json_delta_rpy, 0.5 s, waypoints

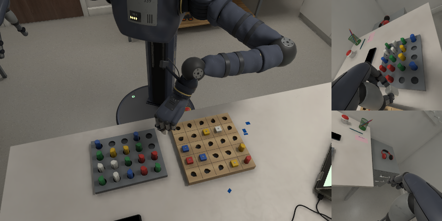R 475 -294 1062, 0 0 -100, 100 0 0, 96, tips 15 -12 123, 21 106 124, 4 106 125, -13 107 122, -28 104 102. L 488 210 849, 0 0 -100, -91 42 -1, 4, tips 15 -34 124, 16 -61 125, 7 -44 64, -10 -41 57, -21 -41 52. Camera 944 346 1526, -60 -18 -78, -30 96 1

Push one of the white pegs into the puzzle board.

{"right": {"position": {"x": 0.2, "y": 0.3, "z": 0.0}}, "left": {"position": {"x": -31.5, "y": 90.9, "z": -0.4}, "rotation": {"roll": 0.1, "pitch": 0.0, "yaw": 20.5}, "grip": 0.00, "thumb": {"thumb_x": 1.4, "thumb_y": -12.7, "thumb_z": -4.1}, "index": {"index_x": 1.9, "index_y": 11.8, "index_z": -4.1}, "middle": {"middle_x": 0.0, "middle_y": -1.0, "middle_z": -1.5}, "ring": {"ring_x": -0.6, "ring_y": -1.7, "ring_z": -1.1}, "little": {"little_x": 0.3, "little_y": 0.0, "little_z": -0.1}}}
